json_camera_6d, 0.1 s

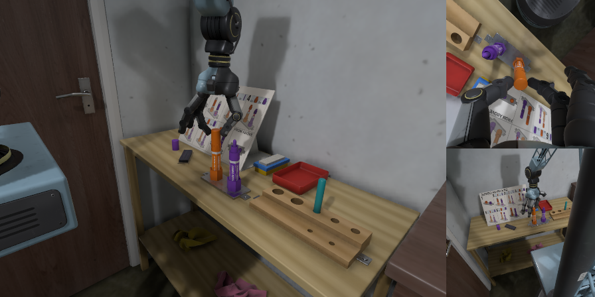R -21 -58 723, -6 93 37, -97 -14 20, 26, tips 0 -26 174, 30 95 176, 0 24 178, -30 94 176. Camera 1179, 1 -93 -36
{"arm": {"position": [-0.021, -0.058, 0.723], "rotation": [-0.237, 0.347, -0.908, -0.970, -0.141, 0.199], "gripper": 0.026, "thumb": [0.000, -0.026, 0.174], "index": [0.030, 0.095, 0.176], "middle": [0.000, 0.024, 0.178], "ring": [-0.030, 0.094, 0.176]}}

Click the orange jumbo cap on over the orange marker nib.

{"arm": {"position": [-0.021, -0.075, 0.718], "rotation": [-0.237, 0.347, -0.907, -0.970, -0.141, 0.200], "gripper": 0.036, "thumb": [0.000, -0.032, 0.175], "index": [0.030, 0.106, 0.171], "middle": [0.000, 0.030, 0.178], "ring": [-0.030, 0.106, 0.170]}}
